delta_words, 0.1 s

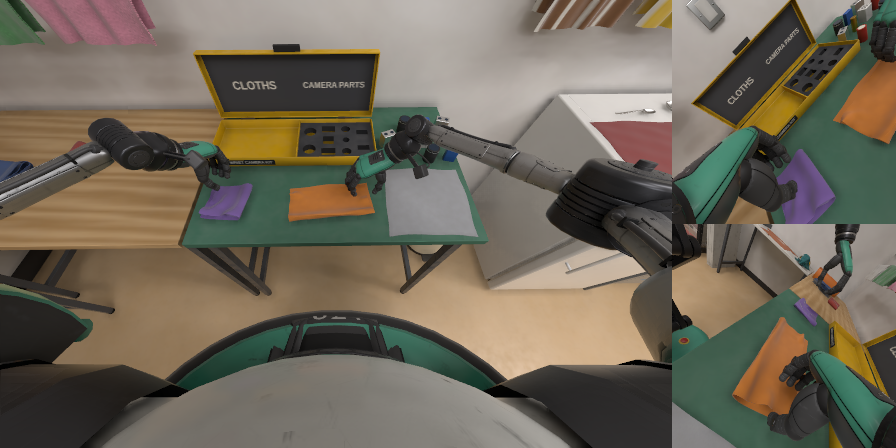R 86 528 417, -4 100 0, -100 -4 -7, 45, tips 15 17 125, 21 77 125, 4 77 125, -12 77 122, -28 79 109. L -293 435 379, -1 100 0, -25 0 -97, 26, tips 15 -27 124, 21 -67 125, 4 -68 125, -13 -68 122, -28 -70 109. Base. Head 0 57. Camera 567, 0 87 50, 100 0 0

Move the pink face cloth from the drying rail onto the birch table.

R left 1 down 3 near 1t500500500i500501500r500500500l500500500 L right 0 close 1t500500500i500500500m500500500r500501500l500500500
